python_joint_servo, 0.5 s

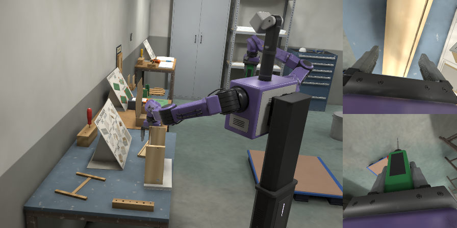R joints 159 77 46 109 42 141 -144, 426 -437 450, 10 -20 -97, 91 41 1, 46. L joints 63 28 104 60 41 95 127, 609 214 66, 0 0 -100, 82 57 0, 94. Torso joints 826. Base. Camera -780 1386 878, 68 -65 -33, -67 -74 7
right.servo_j([2.782, 1.347, 0.810, 1.902, 0.733, 2.458, -2.511])
right.gripper.move(0.046)
left.servo_j([1.105, 0.489, 1.821, 1.038, 0.708, 1.655, 2.217])
left.gripper.move(0.094)
torso.move(0.826)
base.move(0.000, 0.000, 0.000)

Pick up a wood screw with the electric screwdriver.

right.servo_j([2.796, 1.369, 0.806, 1.899, 0.676, 2.508, -2.570])
right.gripper.move(0.036)
left.servo_j([1.105, 0.491, 1.821, 1.044, 0.707, 1.656, 2.220])
